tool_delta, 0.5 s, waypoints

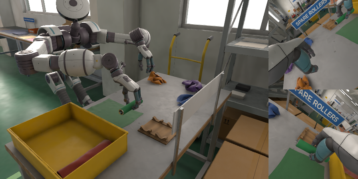R -9 508 907, 5 100 -4, 77 -7 -63, 30, tips 21 32 153, 30 81 155, 6 82 154. L 80 450 1314, 0 100 0, -67 0 74, 42, tips 21 -26 153, 30 -88 155, 6 -89 154. Base. Camera 1465, 0 42 91, 100 -1 0

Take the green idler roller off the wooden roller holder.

R484349523508500501485t503524493i499481494m500493497 L596525516500500517499t500499500i500500500 B500500500
